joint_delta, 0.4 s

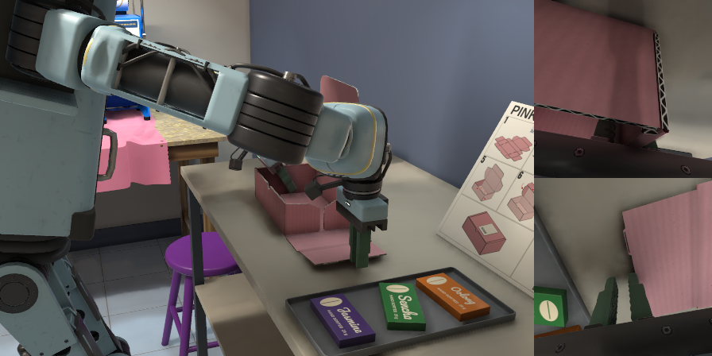R joints 84 45 -96 87 76 -72 49, 487 -287 25, 0 -2 -100, 6 100 -2, 15. L joints 75 30 -93 99 33 -69 79, 511 113 24, 51 -2 -86, 4 100 0, 16. Torso joints 499. Base. Camera 33 -1086 494, 31 89 -33, 94 -34 -1

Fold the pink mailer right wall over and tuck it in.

R531511502527522478503501 L493498495493478505510500 B500500500
